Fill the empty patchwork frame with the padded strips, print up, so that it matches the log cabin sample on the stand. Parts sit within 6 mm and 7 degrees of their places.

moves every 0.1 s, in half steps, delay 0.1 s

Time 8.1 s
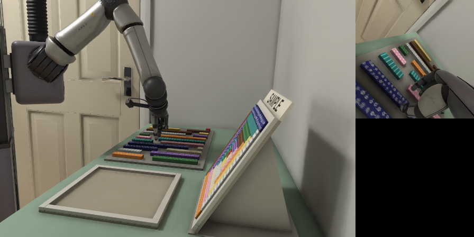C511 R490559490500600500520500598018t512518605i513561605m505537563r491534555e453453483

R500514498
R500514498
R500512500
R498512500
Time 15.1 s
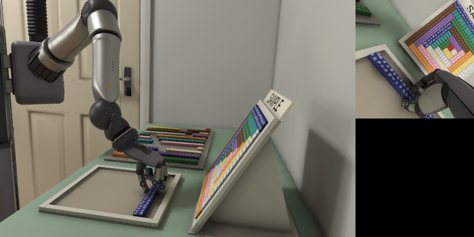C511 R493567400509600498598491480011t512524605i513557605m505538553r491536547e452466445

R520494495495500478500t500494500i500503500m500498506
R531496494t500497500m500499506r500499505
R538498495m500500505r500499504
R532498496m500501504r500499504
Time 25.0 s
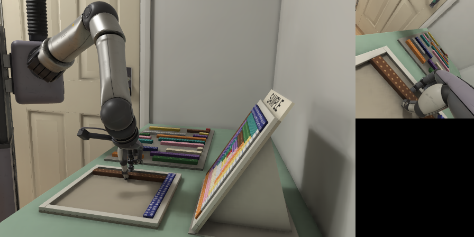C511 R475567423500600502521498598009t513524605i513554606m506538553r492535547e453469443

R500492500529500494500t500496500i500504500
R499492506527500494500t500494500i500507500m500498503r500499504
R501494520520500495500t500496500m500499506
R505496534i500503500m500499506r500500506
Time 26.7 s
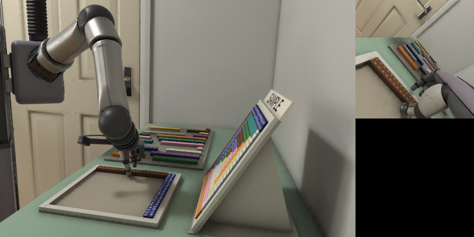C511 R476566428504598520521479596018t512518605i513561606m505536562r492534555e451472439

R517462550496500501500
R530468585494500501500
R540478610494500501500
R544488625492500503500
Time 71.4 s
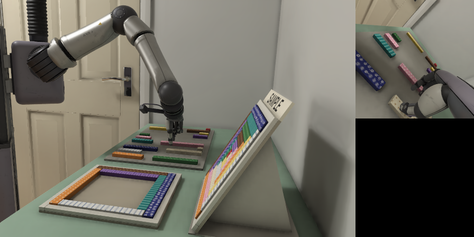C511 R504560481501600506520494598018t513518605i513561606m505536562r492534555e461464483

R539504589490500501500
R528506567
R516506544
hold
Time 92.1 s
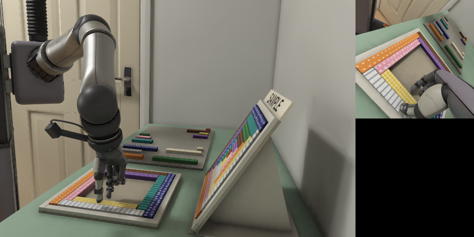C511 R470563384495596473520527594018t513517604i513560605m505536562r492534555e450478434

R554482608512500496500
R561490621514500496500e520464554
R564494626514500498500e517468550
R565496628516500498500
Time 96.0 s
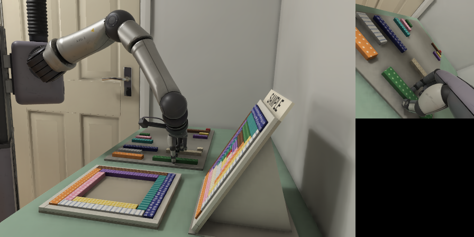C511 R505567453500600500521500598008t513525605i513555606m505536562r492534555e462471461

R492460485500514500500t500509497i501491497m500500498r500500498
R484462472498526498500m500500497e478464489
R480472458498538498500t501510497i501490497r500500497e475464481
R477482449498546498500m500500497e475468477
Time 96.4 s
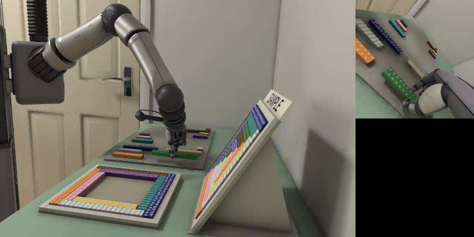C511 R504562451500600500528500596006t512526604i513554605m505536560r492534554e460467461

R474490445496548499500t501509498r500500498e477474477
R474492443496550499500m500500497r500500498
R474496443496550499500
R474496443496550499500i501491498m500500497r500500498
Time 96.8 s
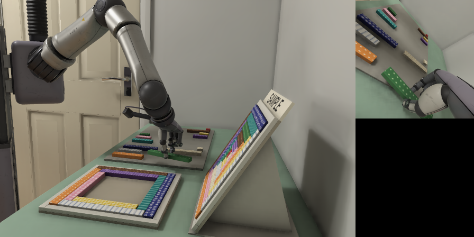C511 R500560441501600497555502584006t513526604i513553605m505536557r492534551e456462458

R474498443496550499500
R474498443495550497500m500500498r500500498
R474498443495550497500
R474500443496550499500
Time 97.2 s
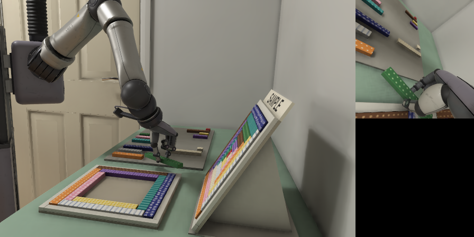C511 R496559431501600495576502565006t513526605i513554606m505536554r492534549e453459455

R474500443498550498500m500501499r500501499
R474498443498550498500e483492482
R474498443496550499500e483492482
R476498443496550499500
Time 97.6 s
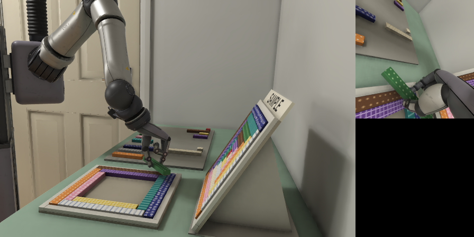C511 R493560423501600494590502544007t513526605i513554606m505537553r492535548e451457453

R476498443495550497500r499501499
R476500443495552497500
R474500443496552499500
R474500445496550499500
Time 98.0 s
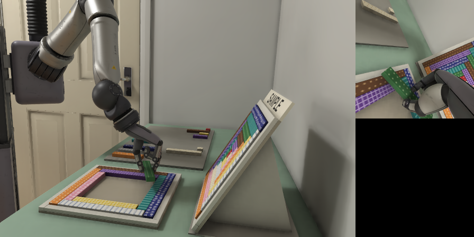C511 R488560412500600491599501512007t513526605i513554606m505537553r491536547e448456451

R477502449496546499500
R479502454496540499500
R485504464498532498500
R488506473498524498500
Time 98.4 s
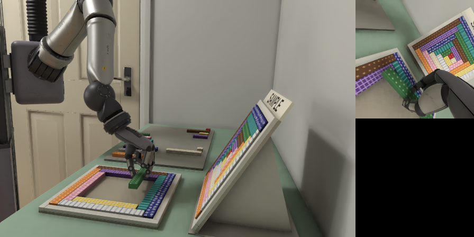C511 R484560403498599490599501487007t513526605i513554606m505537553r491536547e448457450

hold
hold
hold
hold
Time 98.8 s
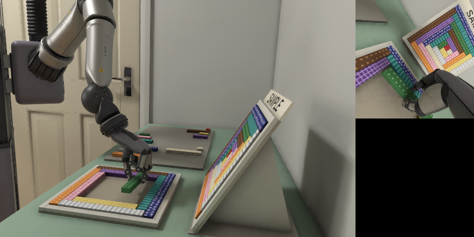C511 R483561400498599490598500479007t513526605i513554606m505537553r491536547e448457449

R498510500
R498522502500502500500
R499524506
R501520510
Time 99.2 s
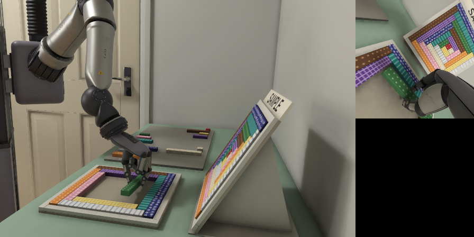C511 R483563400498599490598500479007t513526605i513554606m505537553r491536547e449458448

R501514508506500499500
R499512504512500496500
R500510500516500496500
R498510500518500496500t501507498i501493498
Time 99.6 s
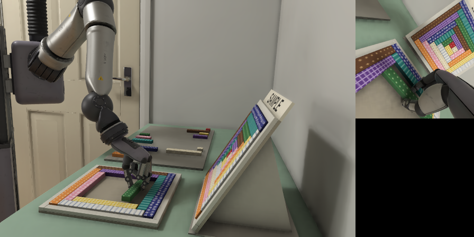C511 R483566401499600493598500478007t513526605i513554606m505537553r491536547e449460447

R498506500511500494500t500502499i500498499e486508472
R496502503505500489500t500499500i500501500
R497496505499500478500t500498500i500502500
R495492505496500468500t500497500i500503500e496510488
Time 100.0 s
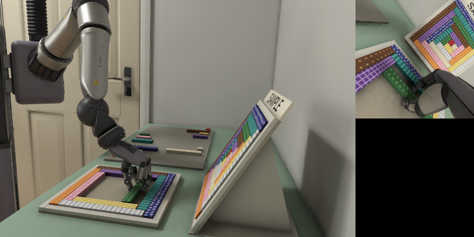C511 R483567401503600499598497478009t512525604i512555606m505537553r491536547e447462442

R496490503493500463500t500496500i500504500e505518491
R502490500491500463500t500494500i500506500m500499504r500499504e507522489
R518492496494500473500i500504500m500500505r501498505
R529496494496500484500m500500506r501498507
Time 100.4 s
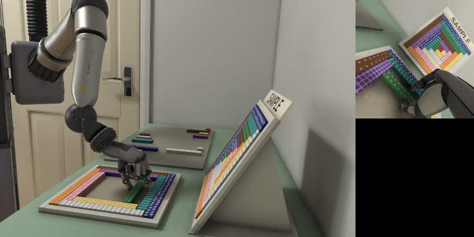C511 R484566402522597496595477479016t512520605i512560606m505537555r491535549e447463441

R534498495m500500505
R530498496m500500504r500500503
R522500499r500500502
Rm500500502
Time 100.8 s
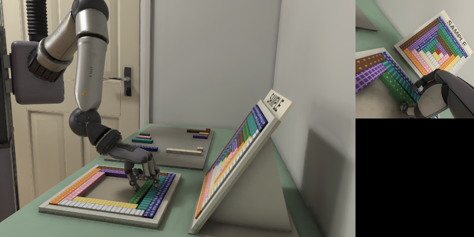C511 R489566400527596495594473479019t512518604i513562606m505536561r492533554e448465439

R506500501
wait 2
Rt501501500
hold
Rt501502500
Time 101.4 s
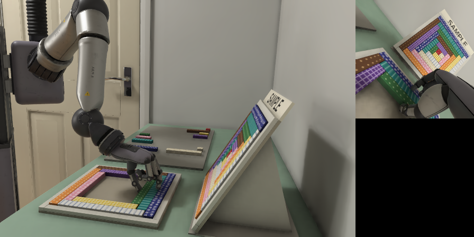C511 R490566400527596495594473479020t512516605i513562606m505536562r492533555e448466439

R496500503
R488500504
R484492504t501502500
R488482504
R491472511500496500500
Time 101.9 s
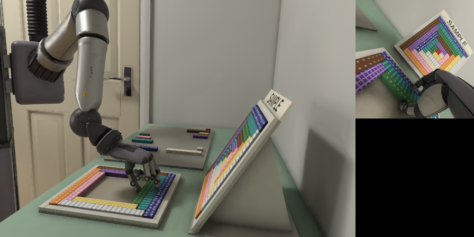C511 R489565400527596495594473479018t513518605i513562606m505536562r492533555e448465439

R494466527498486502500t500499500
R491470548497474505500
R489476566497464506500
R487486579495458507500
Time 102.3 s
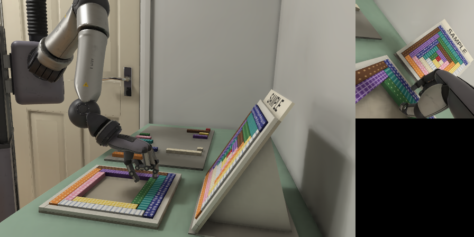C511 R488561405526596496596474488019t513518605i513562606m505536562r492533555e447461443

R485492583495454507500
R486496585495452507500
R486498587495452509500e503484524
R486498587495452509500
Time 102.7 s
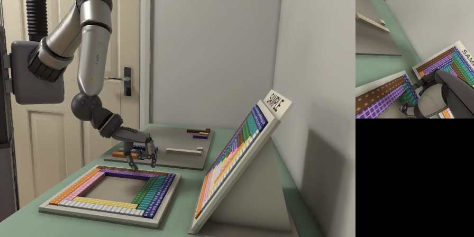C511 R485560418523597499597478513019t513517605i513562606m505536562r492533555e448458448

R486498587497452508500
R486498585497452506500
R484498585495452509500
R486498585495452507500
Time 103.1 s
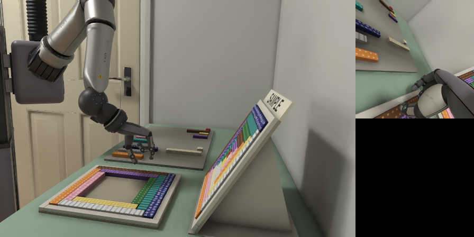C511 R483560431519598502591482536019t513517605i513562606m505536562r492533555e449455452

R486498587495452509500
R486498587495452509500
R484498587495452509500
R486498585495454507500
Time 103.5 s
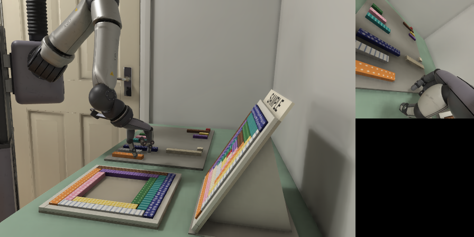C511 R481560446513599503577488563019t513517605i513562606m505536562r492533555e450453459

R486498585497454506500
R486500585495454509500e502492544
R484500585495452509500e501492548
R484498587495452509500
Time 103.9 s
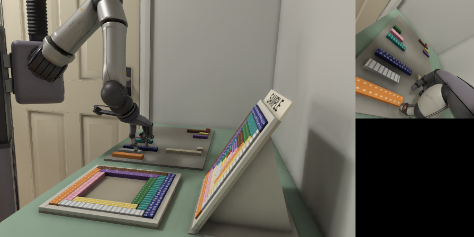C511 R479560460507600503558493581019t513517605i513562606m505536562r492533555e451452467

R484498587495452507500
R485500583495454507500
R486502575497458506500
R489504562497466506500
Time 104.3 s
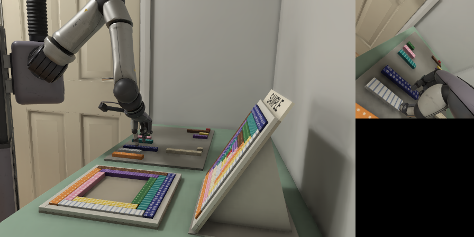C511 R476560474503600501535498594019t513517605i513562606m505536562r492533555e451451477

R493506548499474504500
R495506533498482502500
hold
hold
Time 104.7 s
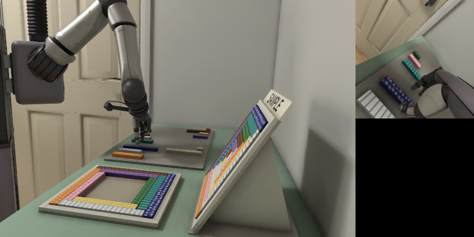C511 R475561481500600500521500598019t513517605i513562606m505536562r492533555e452451483

hold
hold
R500514500
R500528498
R500532498
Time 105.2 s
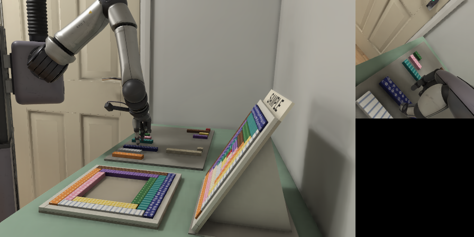C511 R475561482500600500520500598019t513517605i513562606m505536562r492533555e452452483

R500528498t500505500i500494500
R500518500
R498512500t499505500i500493500
Rt499505500i500493500
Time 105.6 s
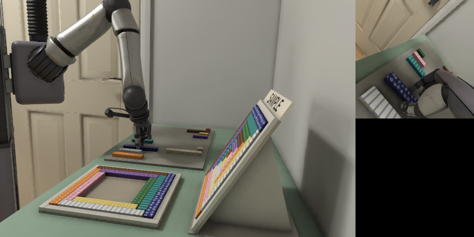C511 R475566481500600500520500598014t513521605i513558606m505536562r492533555e456455482

Rt500504500i501493500
Rt500504500i501492500
R500500500t500502499i501494498
R498486498t500507498i501491497m500500498r500501499
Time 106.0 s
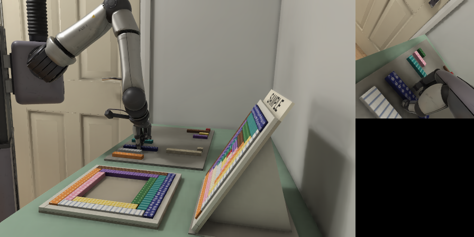C511 R475567482500600500520500598008t512524605i513554607m505536562r492533555e456456481

R499470492t501510497i502489496m500500497r500500497
R497458466500500502500i501491497
R495458434501500504500t501511497m500500497r500500498
R496470400501500506500t501510497m500500497r500500498e502502455
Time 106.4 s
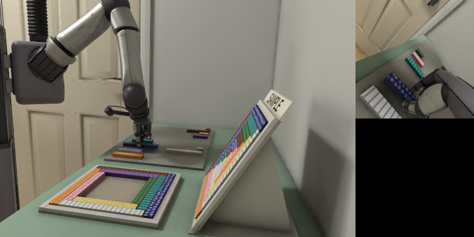C511 R475563480500600500520500598008t512524605i513551606m505537560r492534553e454454482

R497484375501502508500r500500498
R495492361501502508500t501509498i502490497m500500497r500500498
R492498358501502508500
R492498356501500508500m500500497r500500498
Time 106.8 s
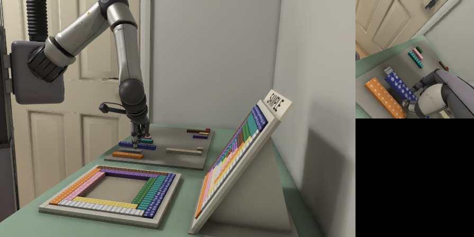C511 R475560462497600501521499598007t512524604i513552606m505537557r492534551e455455473

R492500356499500508500
R494498355499500508500e508552414
R494500357499502508500m500501498r500501498e502554411
R493500368
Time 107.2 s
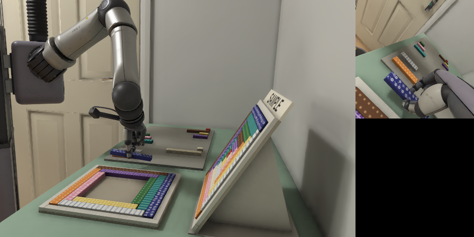C511 R474560441493600502521499598007t512524604i513552606m506537554r492534549e458463461

R493504382499502506500
R493506410
R495510438t502510498r499501499
R497508466500500502500
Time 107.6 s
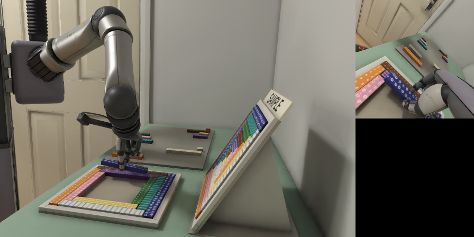C511 R473560418489599503522500598008t512524604i513552606m506538553r492535547e457472448

hold
R499500496500500500500
hold
hold
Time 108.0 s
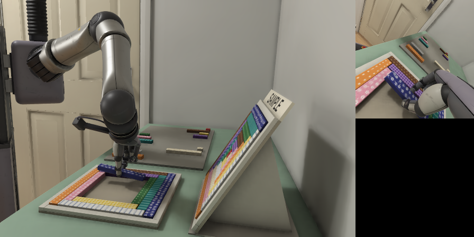C511 R473561413488599503522500598008t513524605i513552606m506538553r491536547e457475444

hold
hold
R501498504
hold
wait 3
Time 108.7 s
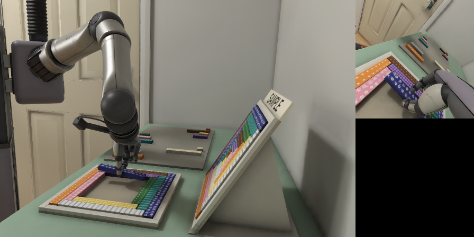C511 R473561413488599503522500598008t513524605i513552606m506538553r491536547e457475445

R498512502
R500522502
R502524502
R506520499500502498500
R504514499497502492500
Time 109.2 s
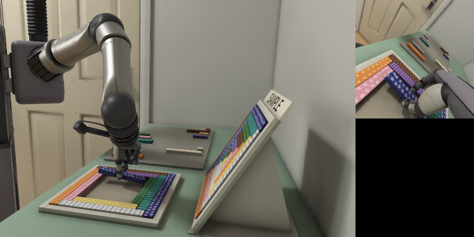C511 R473564414488599503522500598008t513524605i513552606m506538553r491536547e457476444

R502512502496500486500
R499510504496500482500
R498510502497500480500t501507498i501493498
R498506502502500486500t500503499i500498499
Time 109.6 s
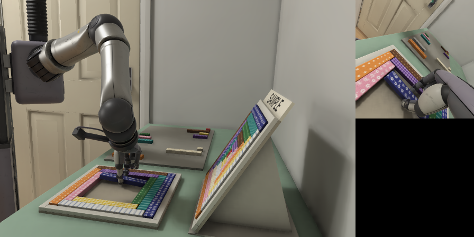C511 R474567413494600501522500598008t514524605i514552606m506538553r491536547e457477443

R498500500507500491500t500499500i500501500
R500494498519500493500t500498500i500502500
R499492496531500492500t500497500i500503500
R498490498539500492500t500496500i500504500
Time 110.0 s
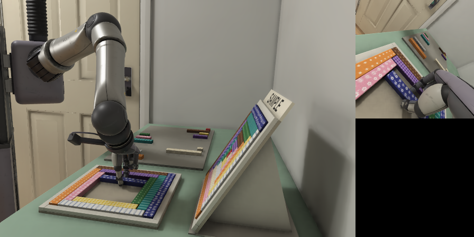C511 R474567413501600505522495597010t514523605i513554606m505538553r491536547e455477441

R499490504537500493500t499494500i499508500m500499504r500499504
R501492518527500494500t499496500i499506500m500500505r501498505e479520469
R504496532m500500505r501498506
R505498536m500500505r500500505
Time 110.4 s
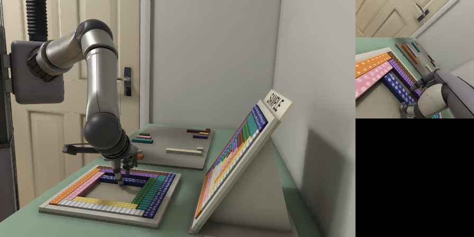C511 R474566414505597525521475594019t513517605i513561606m506537556r491534550e451482433

R504498532m500500504r500500504
R503500522m500499504
Rt500501500m500500502
hold
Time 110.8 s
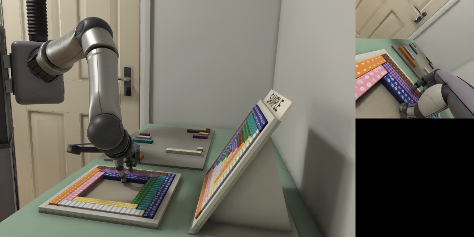C511 R475566419506596527521472594020t513517605i513562606m506537561r492534555e451480435

R501500504
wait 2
R497500494t499502499
R496498488
R496488488
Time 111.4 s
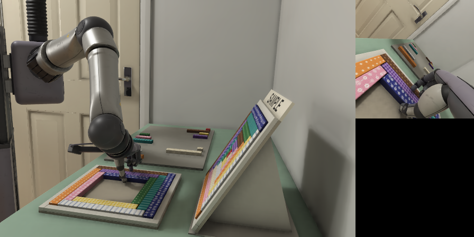C511 R475566419506596527521472594020t513517605i513562606m506537562r492534555e452480435

R499474496
R515466522496500501500t500499500
R531464550492500501500
R552472584488500502500
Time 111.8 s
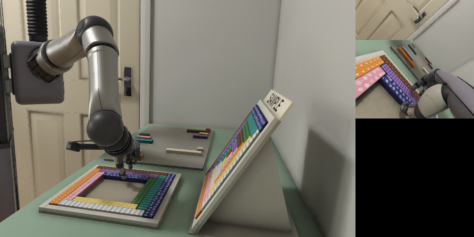C511 R475563419505596527521473594018t512518604i513562606m506537562r492534555e452479436

R567482606486500504500e527448575
R575490619484502504500e526452581
R578494624484502504500e524460585
R578496626482500503500e525470589
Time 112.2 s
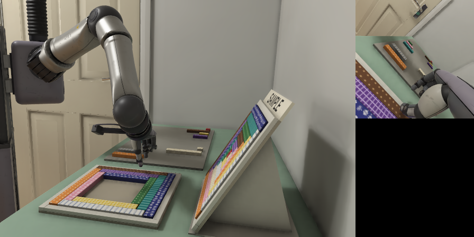C511 R485560433504598520522480595019t512518604i513562606m506537562r492534555e456470447

R578498626482500503500e523478592
R578498626482500503500e521486592
R578498626484502502500
R571500617484502502500
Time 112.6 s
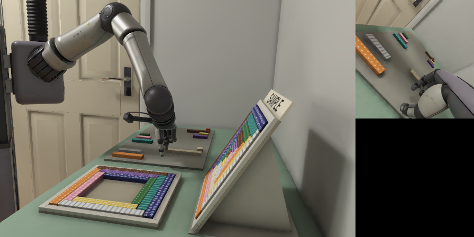C511 R499560453502599510523490597019t512518604i513562606m506537562r492534555e460466462

R563502604486500502500
R550506582490500501500
R534508558494500501500
R519506534
